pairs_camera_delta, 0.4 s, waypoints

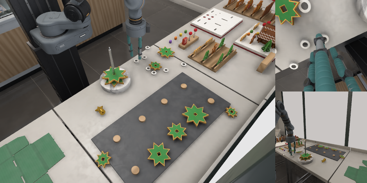R -3 -211 1056, 3 64 76, -52 67 -54, 44. Base. Camera 725, -3 -64 -77

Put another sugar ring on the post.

position x=+2 y=+17 z=+23 rotation rx=+0.2 ry=+0.1 rz=-0.1 | base forward=+0 left=+0 turn_left=+0.0
